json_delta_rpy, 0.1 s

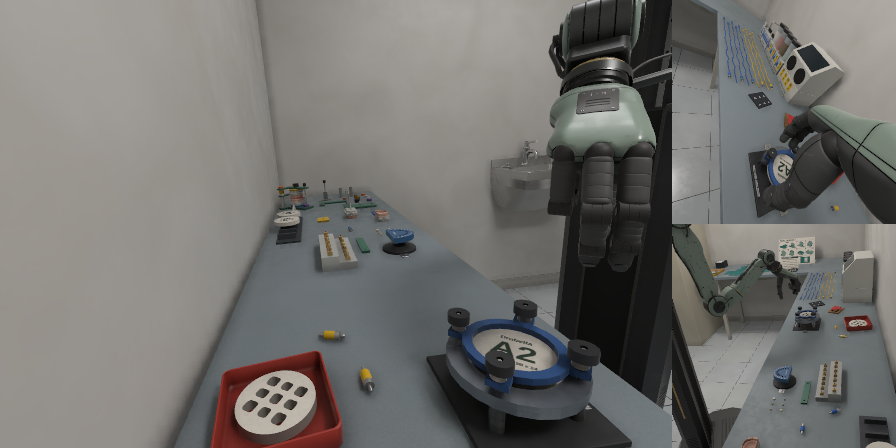R 526 201 193, 0 0 -100, 91 42 0, 78, tips 19 8 148, 31 104 150, 8 105 149, -13 48 80. Camera 929 355 317, -44 -86 -25, -88 48 -8

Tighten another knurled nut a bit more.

{"done": true}
